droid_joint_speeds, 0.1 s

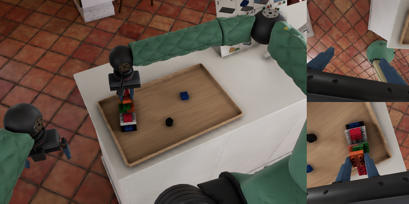R joints 87 2 -96 92 87 -83 -84, 654 275 135, 0 0 -100, 10 100 0, 30. L joints -53 70 62 137 86 -103 30, 406 559 230, 0 0 -100, 0 -100 0, 110. Torso joints 808. Base. Camera -48 360 1033, 58 -16 -80, -26 -97 1

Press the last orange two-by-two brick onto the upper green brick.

[-0.01, -0.01, -0.01, -0.02, -0.01, 0.01, 0.00, 0.81, 0.00, 0.00, 0.00, 0.00, 0.00, 0.00, 0.00, 0.00, 0.000, 0.000, 0.000, 0.00]
